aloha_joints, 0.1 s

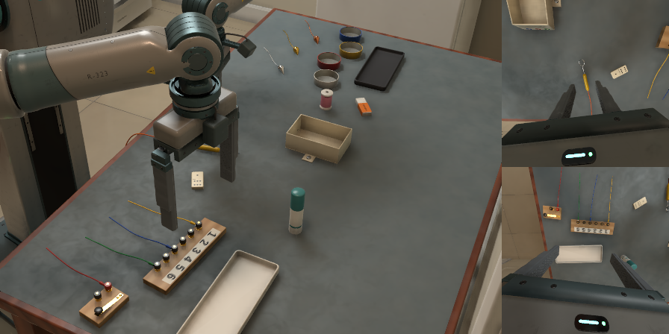R joints 104 36 -92 83 101 -98 48, 679 -237 972, 0 0 -100, 0 100 0, 128. L joints 102 23 -100 123 96 -80 117, 461 47 855, 0 0 -100, 32 -95 0, 50. Torso joints 578. Camera 1187 -805 1653, -45 63 -63, 80 60 1
[1.779, 0.410, -1.745, 2.140, 1.681, -1.395, 2.034, 0.39, 1.818, 0.620, -1.602, 1.445, 1.755, -1.706, 0.834, 1.00, 0.578]

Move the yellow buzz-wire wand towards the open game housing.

[1.765, 0.408, -1.757, 2.136, 1.663, -1.387, 2.060, 0.36, 1.817, 0.619, -1.602, 1.444, 1.755, -1.706, 0.834, 1.00, 0.578]
